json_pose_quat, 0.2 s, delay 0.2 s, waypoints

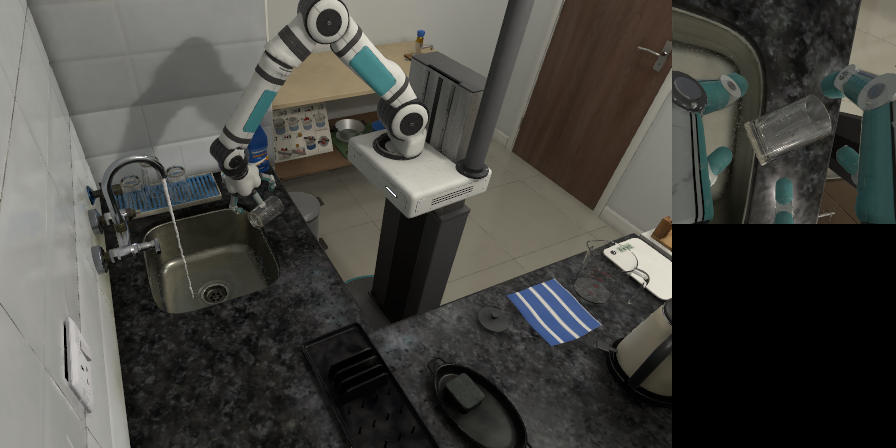R 450 -187 951, -33 -34 -88, -71 70 -1, 104, tips 0 -60 147, 57 -18 147, 35 49 146, -35 48 147, -57 -18 147. Base. Camera 797 886 1804, -39 -64 -66, -87 49 5
{"arm": {"position": [0.450, -0.187, 0.951], "rotation": [0.223, 0.374, -0.895, 0.097], "gripper": 0.104, "thumb": [0.000, -0.060, 0.147], "index": [0.057, -0.018, 0.147], "middle": [0.035, 0.049, 0.146], "ring": [-0.035, 0.048, 0.147], "little": [-0.057, -0.018, 0.147]}, "base": [0.000, 0.000, 0.000]}

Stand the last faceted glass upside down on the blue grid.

{"arm": {"position": [0.447, -0.163, 0.934], "rotation": [0.323, 0.355, -0.877, 0.025], "thumb": [0.000, -0.060, 0.146], "middle": [0.036, 0.049, 0.146], "ring": [-0.035, 0.049, 0.147]}}
